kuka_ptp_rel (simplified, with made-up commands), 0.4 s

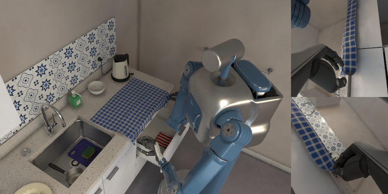R joints 12 -4 146 88 95 -114 -124, 36 -632 913, 61 -71 -34, 53 4 85, 0, tips 21 59 176, 34 69 177, 8 70 178, -15 61 80, -31 59 72. L joints 34 13 -119 78 -108 -72 86, 422 -213 887, 88 -47 0, 37 69 -62, 39, tips 21 -36 176, 35 -96 179, 7 -96 178, -14 -58 90, -30 -55 84. Torso joints 607. Camera 726 867 2432, -21 -70 -68, -97 25 5

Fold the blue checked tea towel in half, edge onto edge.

R: PTP_REL {A1 -0.04, A2 0.05, A3 -0.03, A4 -0.04, A5 -0.03, A6 0.03, A7 0.01}
L: PTP_REL {A1 -3.34, A2 -3.79, A3 0.95, A4 -11.49, A5 -8.40, A6 -4.23, A7 -6.22}
L: GRIP(36.5)
L: SET_thumb({thumb_x -0.2, thumb_y -1.6, thumb_z 0.7})
L: SET_index({index_x -0.4, index_y 1.8, index_z -0.1})
L: SET_middle({middle_x 0.9, middle_y 1.0, middle_z 0.2})
L: SET_ring({ring_x 0.7, ring_y 1.2, ring_z 3.4})
